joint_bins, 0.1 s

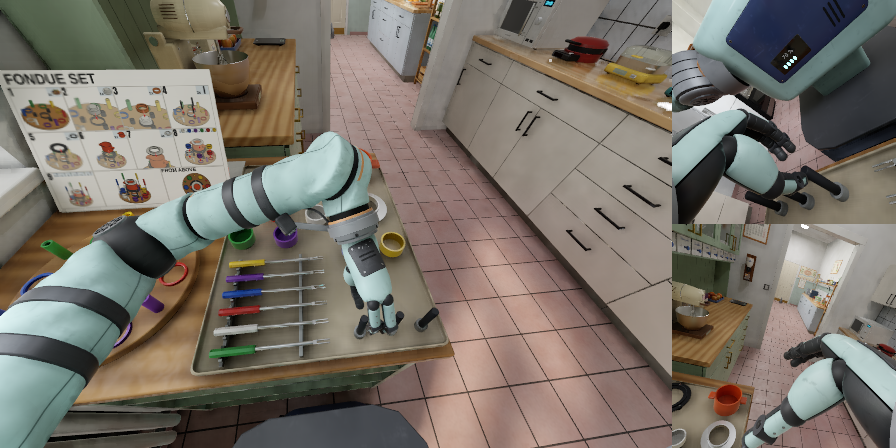R joints 141 89 -54 107 141 -122 125, 398 -223 497, 35 42 -84, 92 -33 22, 81, tips 13 -10 103, 18 89 104, 3 90 105. L joints 87 21 -53 99 156 -107 -27, 301 -74 104, -20 -8 -98, 91 36 -21, 23, tips 13 -21 104, 20 -57 105, 5 -57 105. Torso joints 166. Base. Head -6 36. Camera 198 -11 426, 64 -9 -76, -11 -99 2

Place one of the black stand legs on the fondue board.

128 128 128 128 128 128 128 255 128 128 128 128 128 128 128 128 128 126 127 126 127 125 127 125 73 128 128 128 128 128 128 128 128 128 128 128 128 128 128 128
